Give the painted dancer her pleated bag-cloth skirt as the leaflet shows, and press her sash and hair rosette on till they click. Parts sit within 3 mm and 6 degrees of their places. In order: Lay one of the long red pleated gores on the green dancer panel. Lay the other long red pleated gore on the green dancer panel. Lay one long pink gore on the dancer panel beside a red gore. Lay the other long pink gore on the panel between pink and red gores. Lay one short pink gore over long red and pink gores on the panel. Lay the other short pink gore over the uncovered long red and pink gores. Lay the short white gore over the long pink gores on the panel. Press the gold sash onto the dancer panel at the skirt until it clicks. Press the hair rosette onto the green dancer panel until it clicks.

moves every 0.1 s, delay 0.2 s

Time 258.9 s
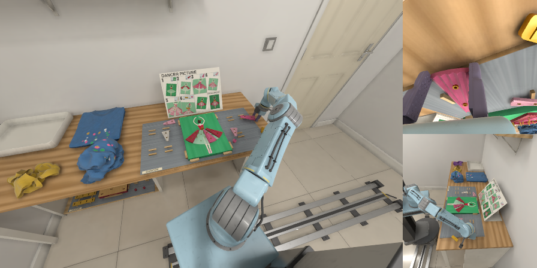C547 R595662433483598497503497400052e584594358

R500479500502500489500
R500485501501500492500
R501492500500500496500
hold
hold
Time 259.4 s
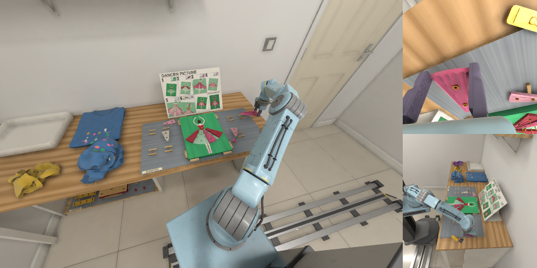C547 R595651433500600500503500400052e579581356

hold
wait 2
R488500494500505500500
R476500487500511500500
R464499481500516500500
R457500477500519500500e491468485
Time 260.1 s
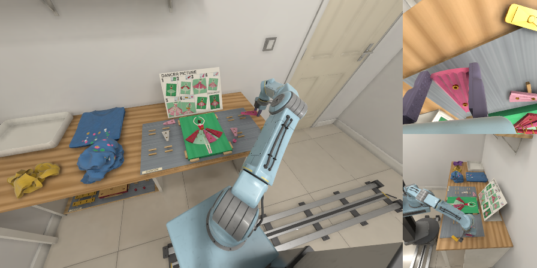C547 R593652432500600500500500400052e579580355

R452499475500521500500e487469486
R452499474500522500500e483470488
R452499475500522500500e479472490
R453499474500522500500e477474492
R453500474499522500500e475476493
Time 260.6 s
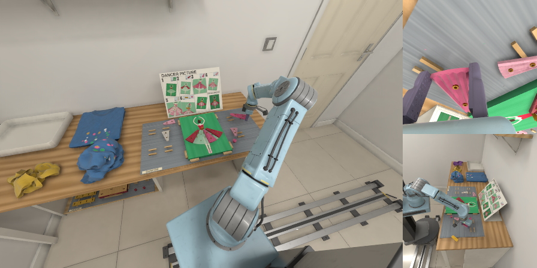C547 R570652420500600500465500406052e573563348

R453500475499521500500e473479494
R452499475500521500500e471480494
R452499475500522500500e470481494
R453499475500522500500e469483495
R453500475499522500500
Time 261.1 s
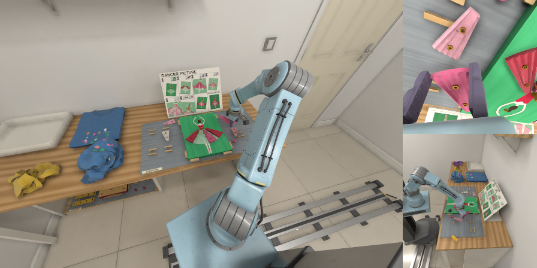C547 R544651405500600500430500428052e558550344

R454500475499521500500
R453500475500521500500
R453499475500521500500
R452500474500522500500
R454500475500521499500
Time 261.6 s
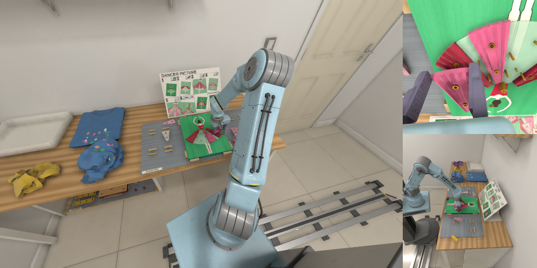C547 R518652392500600501408500462052e540542341

R457500477500520499500
R468504483500515500500e479499499
R481508490499509501500e489503504
R492506496e494503504
R497502499500501500500e498501501
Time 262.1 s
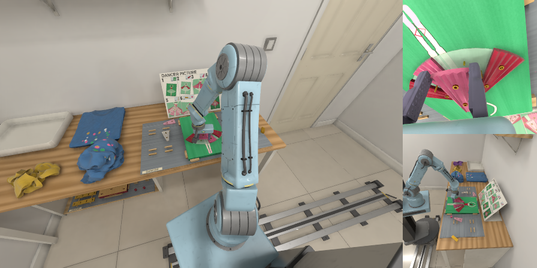C547 R494653379500600501400500499052e522538338

hold
R501500500
R501501500
R500507500501500500500
R499514500
